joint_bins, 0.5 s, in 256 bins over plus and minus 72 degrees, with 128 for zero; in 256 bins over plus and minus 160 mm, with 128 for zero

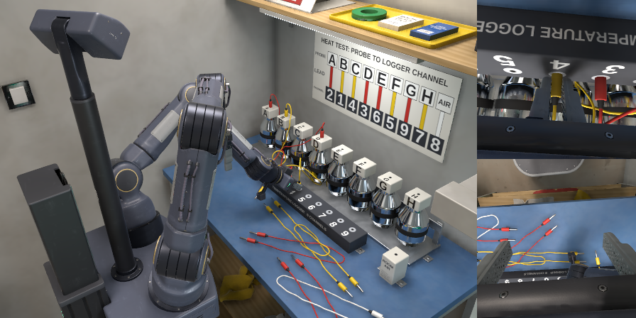R joints -49 20 5 94 -14 82 57, 306 32 346, 0 0 -100, 0 100 0, 110. L joints 2 61 20 94 -131 41 113, 647 72 71, 76 -1 -65, 2 100 0, 12. Torso joints 512. Base. Camera -215 -931 1030, 44 72 -54, 83 -55 -5

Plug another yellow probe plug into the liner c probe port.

128 128 128 128 128 128 128 255 127 115 132 144 131 134 131 58 129 128 128 128
